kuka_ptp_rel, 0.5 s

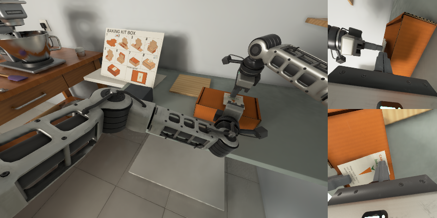R joints 81 34 -67 67 68 -90 -41, 613 -246 87, 27 0 -96, 91 -33 25, 0. L joints 79 -10 -109 80 -9 -66 18, 523 -216 87, 89 -45 -10, -9 4 -100, 0. Torso joints 341. Base. Head 6 40. Camera 123 9 389, 76 7 -64, 10 -100 0

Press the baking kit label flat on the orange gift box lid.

R: PTP_REL {A1 0.01, A2 -0.05, A3 -0.01, A4 -0.13, A5 0.01, A6 0.02, A7 -0.07}
L: PTP_REL {A1 1.44, A2 3.60, A3 1.13, A4 8.28, A5 1.74, A6 -3.90, A7 -2.19}
L: GRIP(19.9)
